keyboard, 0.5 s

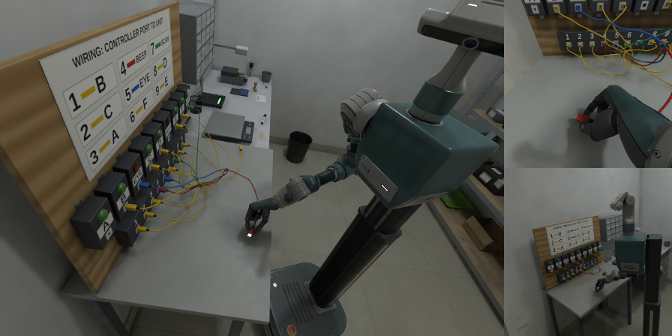R 110 740 521, -23 79 -56, -93 0 38, 5, tips 15 32 124, 16 58 125, 7 44 67, -10 40 59, -21 40 54. Base. Camera 1562, 10 65 76, 99 -15 0

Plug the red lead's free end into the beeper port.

> a62 r50 w59 e17 x5 middle 0 1 -4 ring -1 2 -2 little 0 1 -3
